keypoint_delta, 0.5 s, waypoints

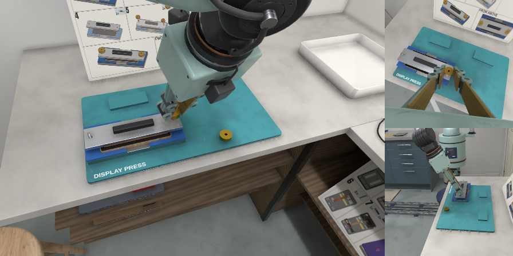R -20 376 396, -25 89 39, 84 0 54, 28. Base. Camera 461, 3 74 67, 100 -5 0

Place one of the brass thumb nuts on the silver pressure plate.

R501508499487498494511498510 B500500500
